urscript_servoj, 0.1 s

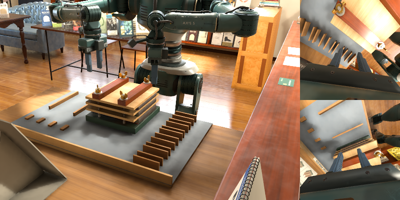R joints 82 36 -80 105 85 -97 -12, 441 -126 205, 0 0 -100, -98 18 0, 44. L joints 90 39 -90 107 90 -90 2, 435 137 204, 1 0 -100, -92 -40 -1, 44. Torso joints 486. Base. Camera 1404 589 603, -82 -40 -42, -44 90 2
servoj([1.4323, 0.6294, -1.3905, 1.8278, 1.4917, -1.6906, -0.2013]) # right
rq_move(153) # right
servoj([1.5682, 0.6796, -1.5649, 1.8710, 1.5629, -1.5708, 0.0348]) # left
rq_move(152) # left
set_torso([0.486])
set_base([0.000, 0.000, 0.0000])

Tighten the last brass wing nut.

servoj([1.4566, 0.5899, -1.4204, 1.7485, 1.4947, -1.6709, -0.7301]) # right
servoj([1.5592, 0.6814, -1.5606, 1.9322, 1.5639, -1.5791, 0.4503]) # left
